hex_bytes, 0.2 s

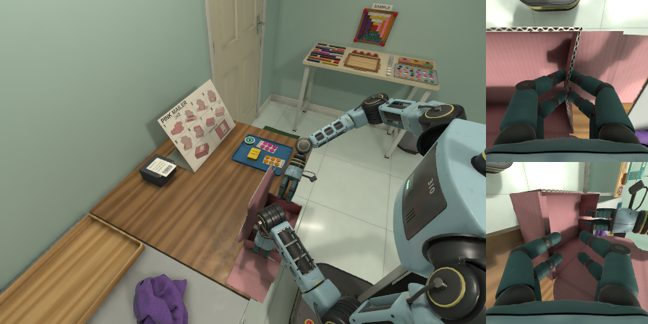R 170 782 545, -37 58 -73, -27 -81 -51, 24, tips 18 -15 128, 19 25 131, -19 25 131, -19 -15 128. L 80 834 362, -2 100 1, -46 0 -89, 0, tips 18 6 130, 19 -7 128, -19 -7 129, -19 7 129. Base. Camera 1636, 0 72 69, 100 0 0

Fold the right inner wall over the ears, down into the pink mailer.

8058BB79E8CB800800A598007C27FF8008008008008008008007CD7FE800800800800800800FFF800800800800800800800800800800800800800800800
